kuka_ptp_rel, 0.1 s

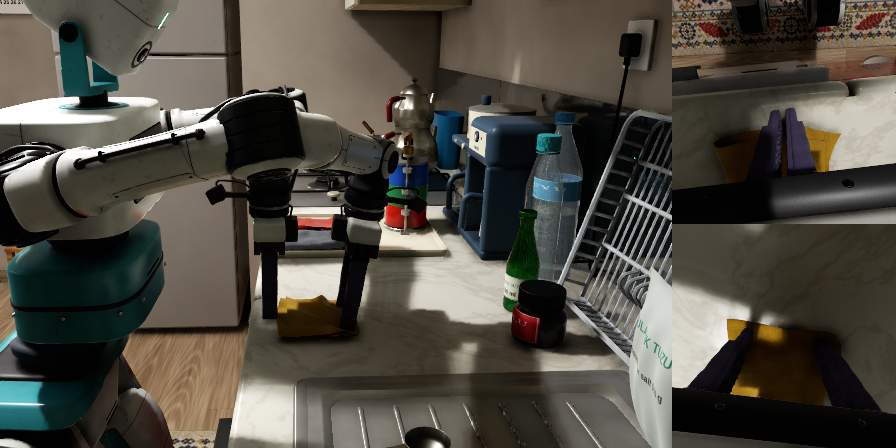R joints 107 14 -112 82 -62 79 60, 456 -47 16, -15 0 -99, 0 -100 0, 76. L joints 99 8 -96 107 99 -83 101, 330 -33 14, -2 0 -100, -6 100 0, 6. Torso joints 333. Base. Camera 389 -973 446, 5 96 -29, 100 -5 0

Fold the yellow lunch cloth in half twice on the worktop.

R: GRIP(76.3)
L: PTP_REL {A1 0.04, A2 0.02, A3 0.06, A4 0.11, A5 0.05, A6 -0.03, A7 0.09}
L: GRIP(8.2)
